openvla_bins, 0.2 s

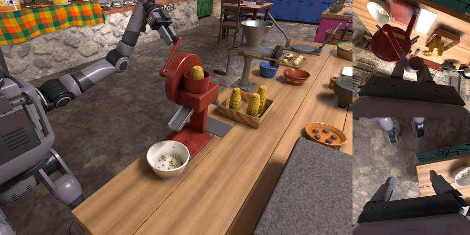R -382 41 504, 1 83 56, 61 -45 65, 94. L -17 -314 884, 52 85 -5, 59 -32 74, 32. Camera 1445, -1 -82 -57

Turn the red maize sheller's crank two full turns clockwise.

128 128 128 128 128 128 255 108 128 96 128 128 128 0
